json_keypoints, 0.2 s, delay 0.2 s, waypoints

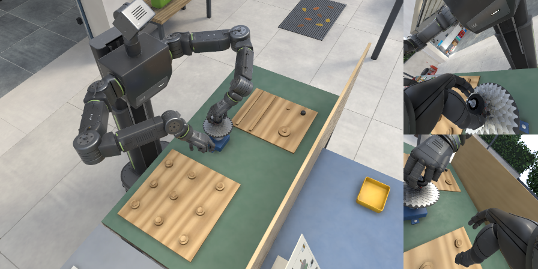R 513 -91 212, -1 0 -100, 76 65 0, 60, tips 12 3 105, 20 76 105, 5 76 105, -8 34 55, -18 33 50. L 439 96 175, -1 -1 -100, 51 86 -1, 48, tips 13 -9 104, 20 -69 105, 5 -69 105, -8 -33 54, -18 -33 48. Base. Camera 1067 -626 1259, -45 44 -78, 74 67 -4
{"right": {"points": [514.1, -91.6, 331.6, 483.2, -117.2, 211.7, 543.8, -65.6, 211.5], "thumb": [12.4, 3.5, 104.8], "index": [20.2, 75.6, 105.4], "middle": [5.1, 75.7, 104.9], "ring": [-8.2, 34.3, 55.2], "little": [-17.6, 33.0, 49.7]}, "left": {"points": [440.1, 97.6, 294.5, 456.3, 125.2, 174.0, 421.5, 67.2, 175.0], "thumb": [12.9, -9.0, 104.4], "index": [20.2, -69.0, 105.2], "middle": [5.5, -69.4, 105.3], "ring": [-7.9, -33.5, 53.9], "little": [-18.3, -33.1, 48.4]}, "base": [0.0, 0.0, 0.000]}

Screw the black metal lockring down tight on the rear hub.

{"right": {"points": [514.1, -91.3, 331.8, 483.7, -117.2, 212.0, 543.2, -64.9, 211.8], "thumb": [12.8, 4.0, 104.8], "index": [20.1, 75.8, 105.4], "middle": [5.1, 75.9, 104.9], "ring": [-8.2, 34.4, 54.7], "little": [-18.2, 33.4, 49.3]}, "left": {"points": [437.3, 97.1, 295.4, 428.4, 128.7, 175.1, 448.1, 63.4, 175.8], "thumb": [13.0, -9.1, 104.4], "index": [20.2, -68.9, 105.1], "middle": [5.4, -69.5, 105.3], "ring": [-8.8, -33.4, 55.3], "little": [-17.9, -33.0, 49.6]}, "base": [0.2, 0.5, 0.000]}
